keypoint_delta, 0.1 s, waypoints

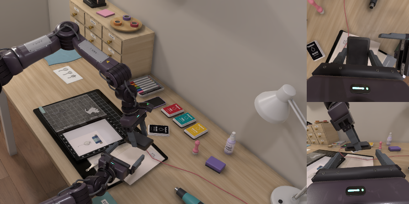R -5 977 981, 51 2 86, 86 0 -51, 110. L 34 965 1046, 31 93 -18, -51 0 -86, 68. Camera 1104, 6 60 80, 100 -9 0

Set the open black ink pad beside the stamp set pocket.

R463444435495549496496548497 L496528491529500520486500518
